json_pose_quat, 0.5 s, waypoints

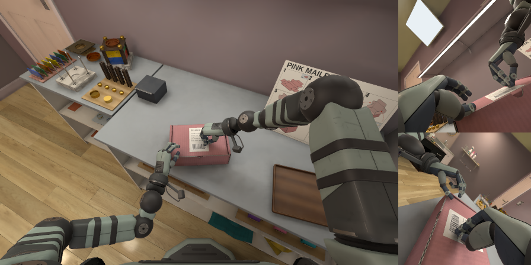R 518 -26 91, -2 23 -97, 31 93 21, 0, tips 11 36 101, 19 39 104, 3 41 105, -10 41 101. L 479 84 98, 78 -41 -46, -56 -15 -81, 14, tips 13 -27 104, 20 -53 106, 5 -54 105, -8 -34 55. Base. Head 0 54. Camera 125 0 710, 58 0 -81, 0 -100 0
{"right": {"position": [0.518, -0.026, 0.091], "rotation": [0.030, -0.154, -0.981, -0.112], "gripper": 0.000, "thumb": [0.011, 0.036, 0.101], "index": [0.019, 0.039, 0.104], "middle": [0.003, 0.041, 0.105], "ring": [-0.010, 0.041, 0.101]}, "left": {"position": [0.479, 0.084, 0.098], "rotation": [0.172, -0.580, 0.629, -0.489], "gripper": 0.014, "thumb": [0.013, -0.027, 0.104], "index": [0.020, -0.053, 0.106], "middle": [0.005, -0.054, 0.105], "ring": [-0.008, -0.034, 0.055]}, "base": [0.000, 0.000, 0.000], "head": [0.000, 0.949]}

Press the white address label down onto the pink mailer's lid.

{"right": {"position": [0.487, -0.027, 0.086], "rotation": [0.035, -0.154, -0.981, -0.109], "thumb": [0.011, 0.032, 0.102], "index": [0.019, 0.041, 0.105]}, "left": {"position": [0.479, 0.083, 0.093], "rotation": [0.173, -0.579, 0.630, -0.487], "gripper": 0.024, "thumb": [0.010, -0.017, 0.105], "index": [0.019, -0.053, 0.106], "middle": [0.005, -0.053, 0.105]}}
